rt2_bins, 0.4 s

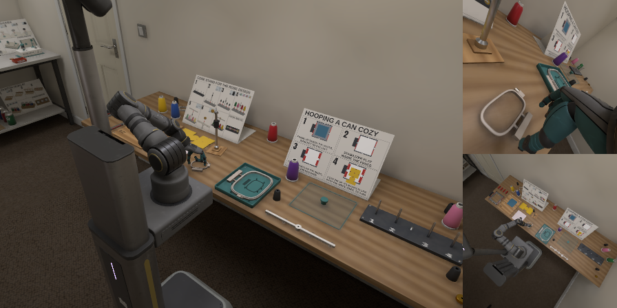R 381 185 828, 0 0 -100, 48 -88 0, 43, tips 12 1 104, 13 77 105, 5 37 63. Base. Camera -511 -708 1706, 66 51 -55, 62 -79 2

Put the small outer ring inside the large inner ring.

0 127 128 109 129 127 130 119 128 128 128 128 128 128 128 128 128 128 128 128
